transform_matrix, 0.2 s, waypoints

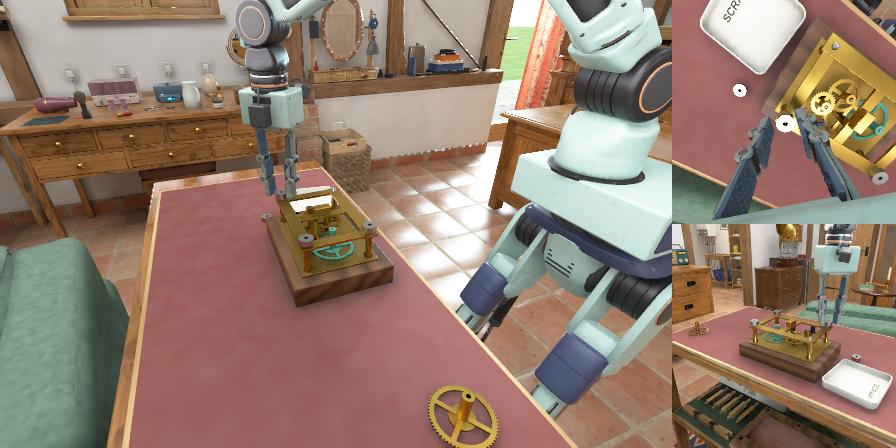R 559 -237 137, 0 0 -100, -74 67 0, 34. Base. Camera 673 398 428, -29 -81 -52, -94 35 -1
matrix: -0.673 -0.740 -0.004 0.559 -0.740 0.673 0.001 -0.237 0.001 0.004 -1.000 0.137; gripper: 0.034
base: 0.000 0.000 0.000

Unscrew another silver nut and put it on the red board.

matrix: -0.924 -0.383 -0.002 0.559 -0.383 0.924 0.004 -0.236 0.001 0.005 -1.000 0.137; gripper: 0.014
